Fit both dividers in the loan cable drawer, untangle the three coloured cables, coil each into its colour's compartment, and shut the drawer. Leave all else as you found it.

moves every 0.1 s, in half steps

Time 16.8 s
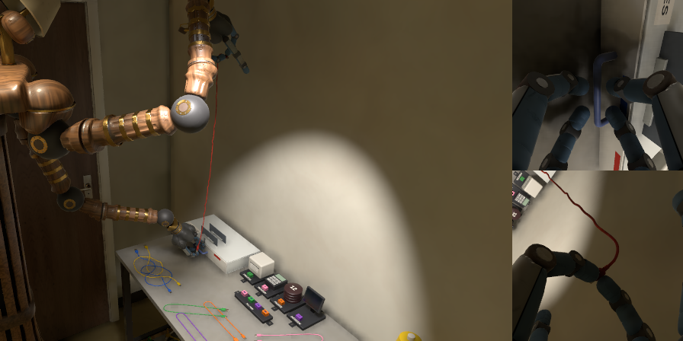C523 R476559656532578554569442543004t500489663i616500677m500512663r384500677e455585553 L446810727549579537503457590036t500528679i528500679m500472679r472500679e314722675

L502508506
L497500502
hold
Lt500498500i497500500m500503500r502501500
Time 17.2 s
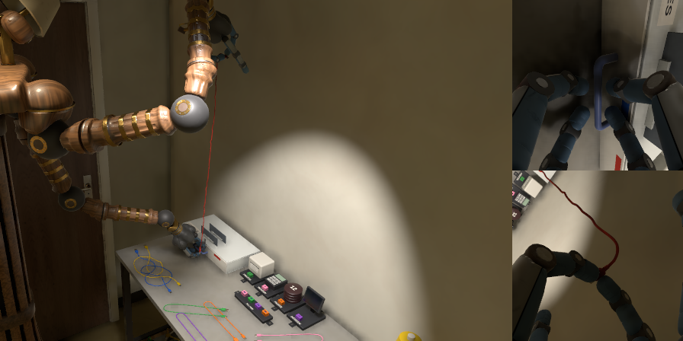C523 R475559656532578555569442543004t500489663i616500677m500512663r384500677e455585553 L446810727550579537503456590035t500527679i528500679m500472679r473499679e315721675

L498498501t500495500i495500500m500505500r504501500
Li495500500m500505500
Lt500495500i494500500m500505500r504500500
Lt500495500i494500500m500505500r505500500
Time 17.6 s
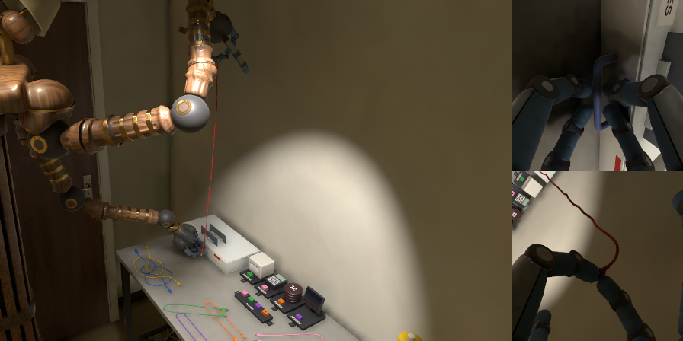C523 R476559656532578554569442543004t500489663i616500677m500512663r384500677e455585553 L446810728549579537503457590024t500522679i522500679m500478679r477500679e315721675

Lt500495500i494500500m500505500
Lt500495500i494500500m500506500r505500500
Lt500500499i499500499m500506500r505500500
Lt500501499m500501499r502500500
